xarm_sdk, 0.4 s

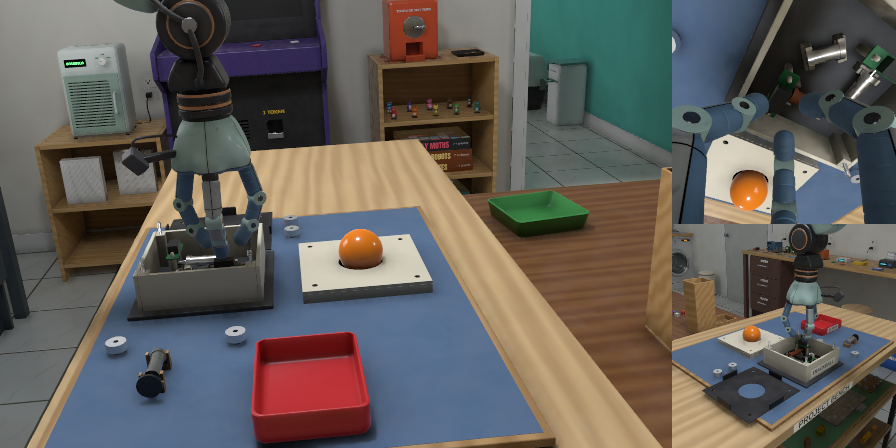R 484 -1 84, 0 0 -100, 0 100 0, 29, tips 0 -22 147, 19 11 147, -19 11 146. Base. Camera 583 -799 388, 4 94 -35, 100 -7 -6
arm.set_servo_cartesian([483.9, -1.0, 83.7, 179.9, 0.3, -179.8])
arm.set_gripper_position(171)
arm.move_thumb(0.0, -22.3, 146.8)
arm.move_index(19.2, 11.1, 146.6)
arm.move_middle(-19.3, 11.2, 146.3)
base.move(0.0, 0.0, 0.0)

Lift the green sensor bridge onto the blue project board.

arm.set_servo_cartesian([484.0, -1.0, 63.2, 179.9, 0.3, -179.8])
arm.move_thumb(0.0, -21.6, 146.8)
arm.move_index(19.1, 11.1, 146.0)
arm.move_middle(-19.0, 11.3, 146.3)
base.move(-0.1, -0.2, 0.0)
